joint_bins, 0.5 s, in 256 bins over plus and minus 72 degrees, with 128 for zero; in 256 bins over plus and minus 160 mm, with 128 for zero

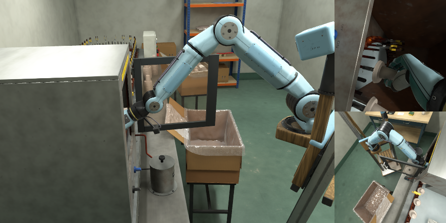R joints -36 44 7 96 -15 -19 -58, 797 458 1033, 76 7 -64, -9 100 0, 23, tips 15 28 123, 21 69 125, 4 64 124, -12 63 122, -28 65 109. Torso joints 704. Camera -39 1036 1574, 61 -68 -41, -75 -66 -2

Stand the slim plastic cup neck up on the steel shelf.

129 123 130 128 127 133 129 22 127 119 133 129 132 130 128 130 129 128 126 128 128 127 128 128
